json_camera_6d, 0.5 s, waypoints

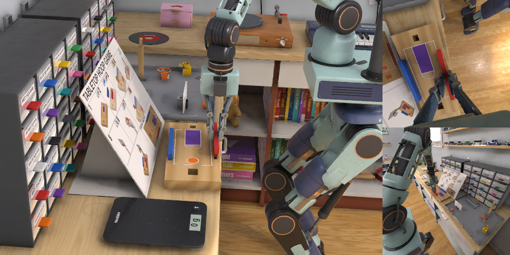R 67 14 1570, -4 89 45, 100 4 2, 11. Base. Camera 795, 4 -89 -45
{"arm": {"position": [0.067, 0.014, 1.570], "rotation": [-0.001, -0.451, 0.893, 0.999, 0.035, 0.019], "gripper": 0.011}, "base": [0.000, 0.000, 0.000]}

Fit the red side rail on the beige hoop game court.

{"arm": {"position": [0.066, 0.025, 1.576], "rotation": [-0.004, -0.448, 0.894, 0.999, 0.034, 0.021], "gripper": 0.001}, "base": [0.000, 0.000, 0.000]}
